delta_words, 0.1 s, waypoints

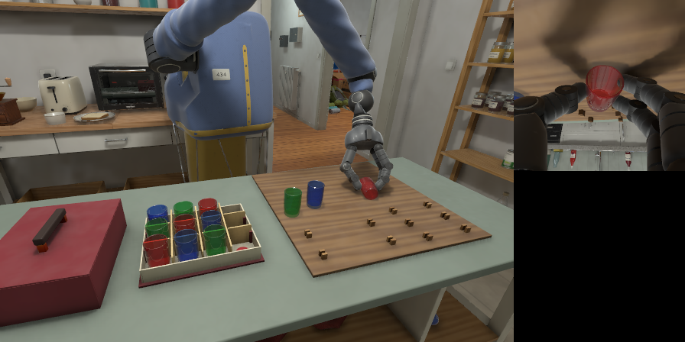R 326 365 709, -2 79 -61, 100 -1 -4, 34, tips 0 -26 176, 15 33 178, -15 28 178. Base. Camera 404, 0 42 91, 100 -1 0

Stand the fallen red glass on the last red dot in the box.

R up 6 tipaway 0 close 14t500512496i500490497m500488497 B500500500
